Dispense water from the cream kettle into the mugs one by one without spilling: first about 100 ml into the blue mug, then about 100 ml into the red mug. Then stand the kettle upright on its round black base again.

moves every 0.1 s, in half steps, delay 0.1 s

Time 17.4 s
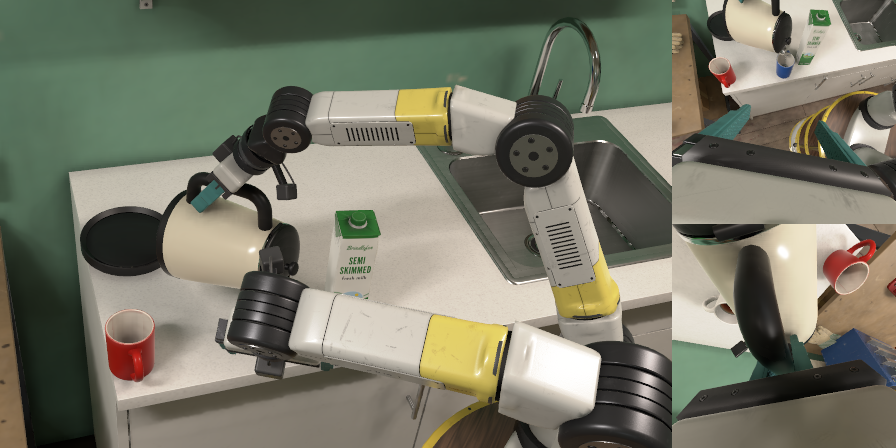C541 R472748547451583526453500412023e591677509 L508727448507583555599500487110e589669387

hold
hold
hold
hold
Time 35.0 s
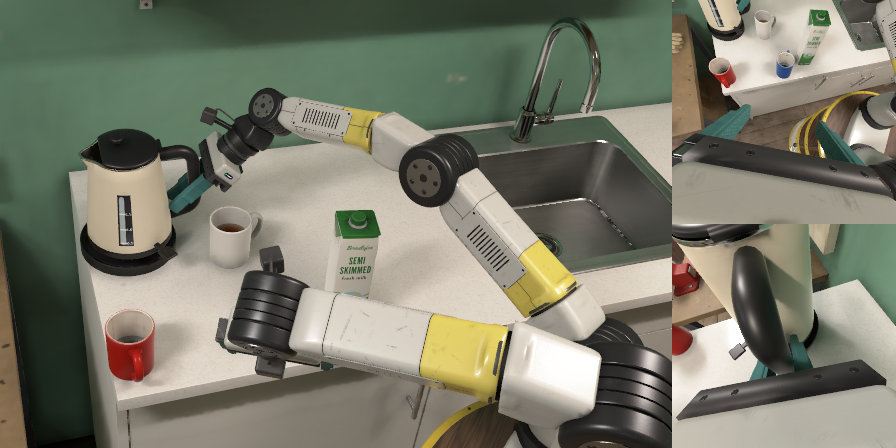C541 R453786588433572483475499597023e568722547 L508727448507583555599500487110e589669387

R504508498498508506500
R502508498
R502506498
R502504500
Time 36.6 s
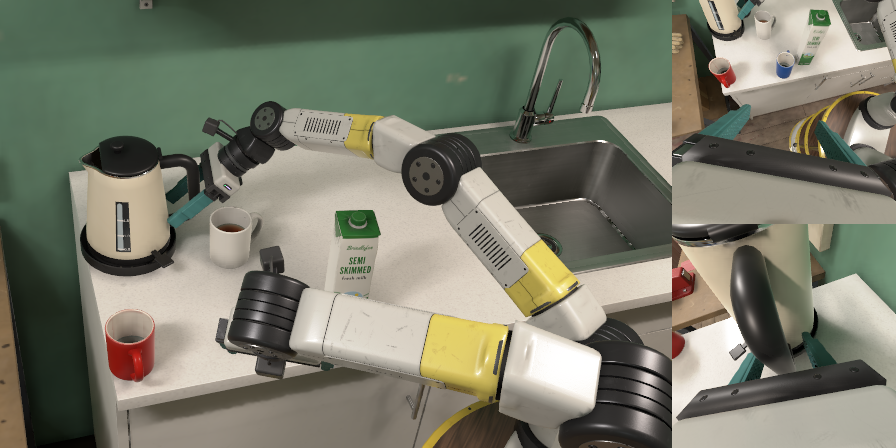C541 R453791588431570485479500598061e569722548 L508727448507583555599500487110e589669387

hold
R506494500
R514488500
R524476503
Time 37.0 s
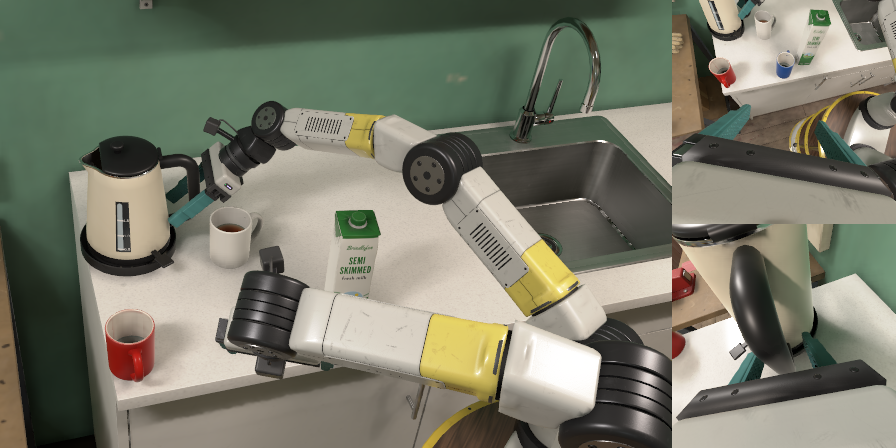C541 R453791589430570485479500598061e570721548 L508727448507583555599500487110e589669387

R534464505
R544454508e534464505
R552444510e540458503
R556440512500500500505e540456499
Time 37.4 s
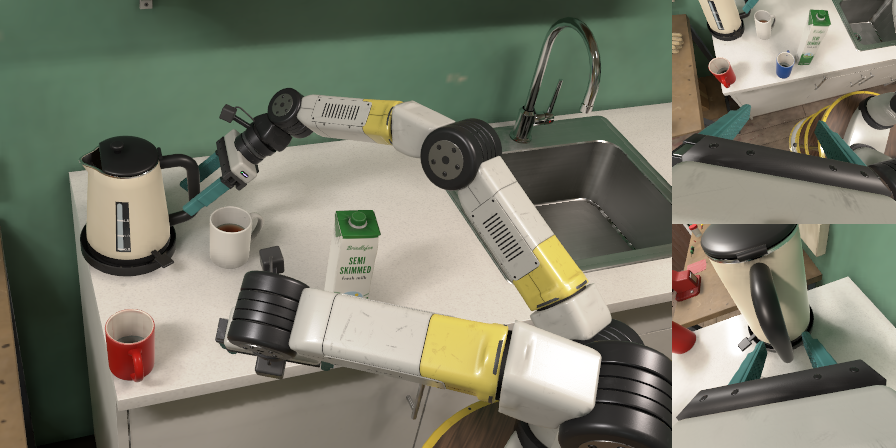C541 R461783590430570485479500598061e576714549 L508727448507583555599500487110e589669387

R556438510e538458495
R552442510500500498532e534464495
R546448510e528472495
R536460505500498500540
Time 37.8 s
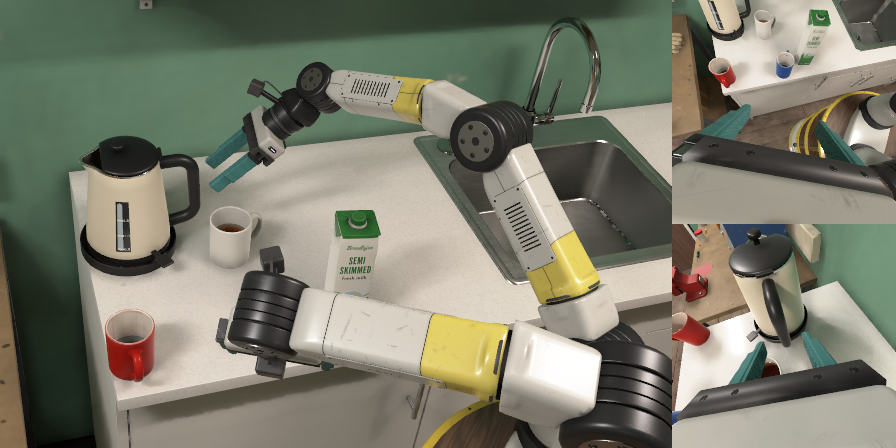C541 R473770593430570486480500598071e586703548 L508727448507583555599500487110e589669388

R524472503500498500528
R514484500
hold
hold
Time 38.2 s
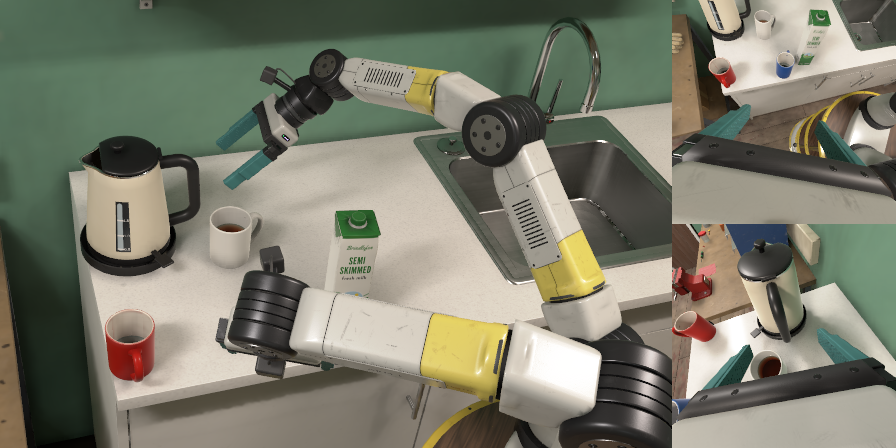C541 R477764594431570485479500598109e590699547 L508727448507583555599500487110e589669388

hold
hold
hold
R500498498
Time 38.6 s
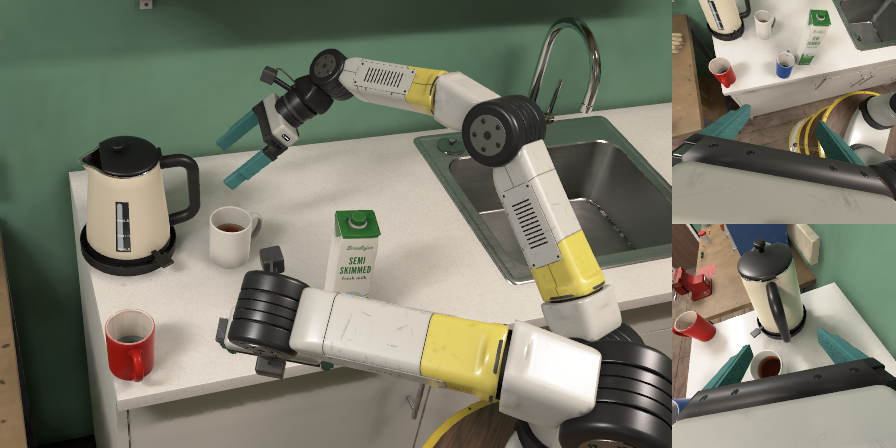C541 R477765594431570485479500598109e590699547 L508727448507583555599500487110e589669388

R500498496
hold
hold
hold
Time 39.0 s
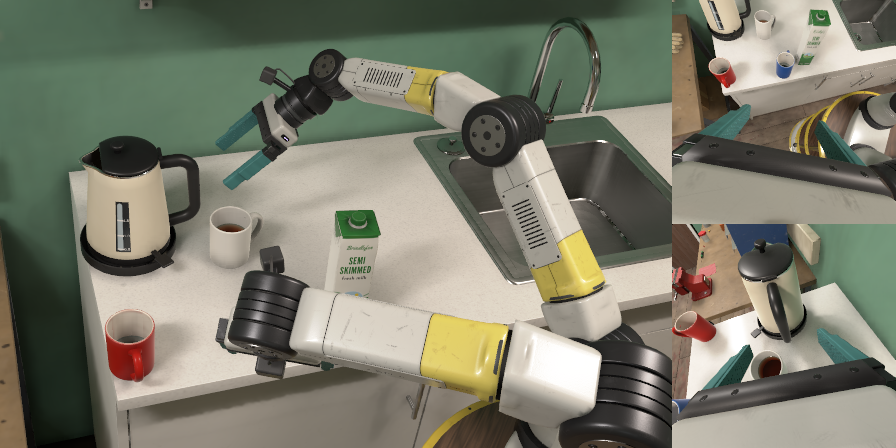C541 R477765593431570485479500598109e590699547 L508727448507583555599500487110e589669388

hold
hold
hold
hold
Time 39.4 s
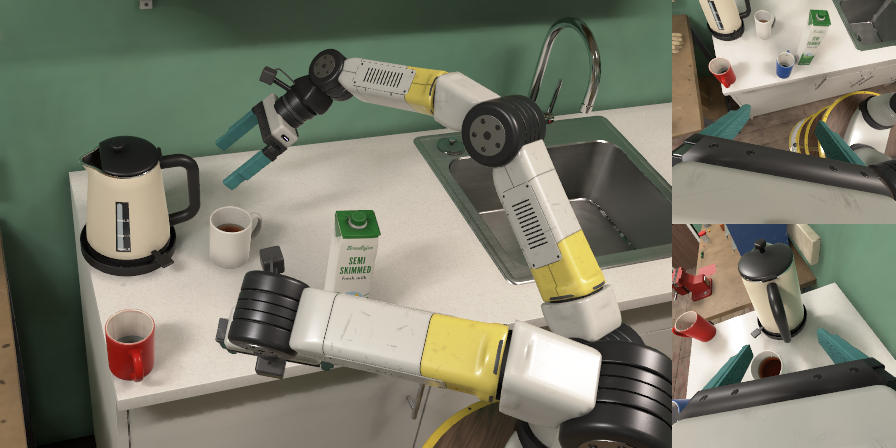C541 R477765593431570485479500598109e590699547 L508727448507583555599500487110e589669388

hold
hold
hold
hold
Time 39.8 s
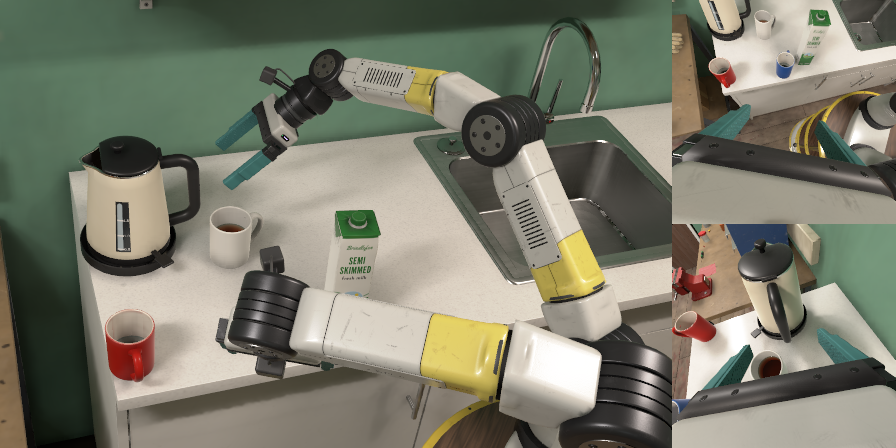C541 R477765593431570485479500598109e590699547 L508727448507583555599500487110e589669388

hold
hold
hold
hold
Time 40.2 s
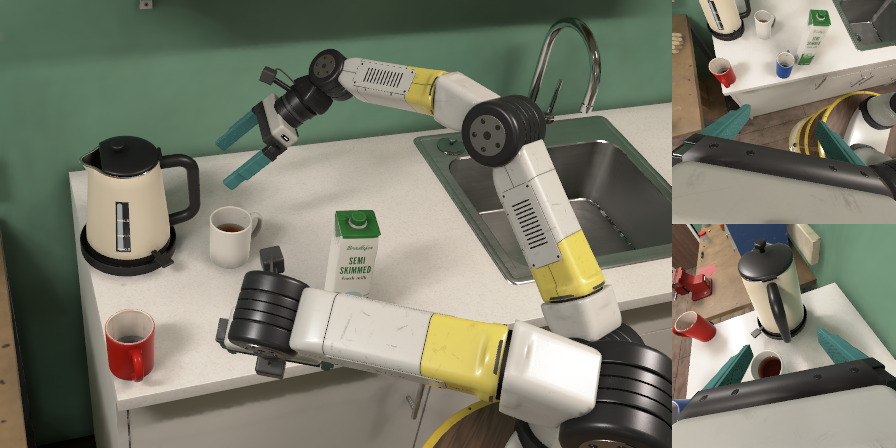C541 R477765593431570485479500598109e590699547 L508727448507583555599500487110e589669388

done
